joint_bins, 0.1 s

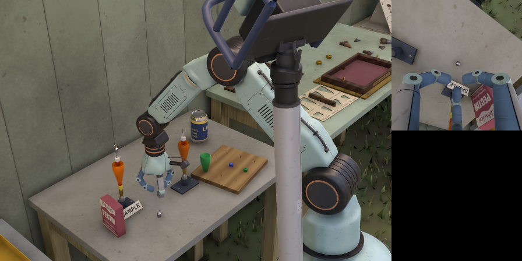R joints -17 35 99 -3 40 -77, 484 148 98, 0 0 -100, -9 100 0, 23, tips 0 -20 132, 17 10 132, -16 10 133. Torso joints 287. Base. Camera -591 917 1119, 65 -56 -52, -66 -75 -2

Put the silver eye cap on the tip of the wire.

128 131 128 128 126 114 41 128 128 128 128 128 128 128 128 128 128 128 128 128
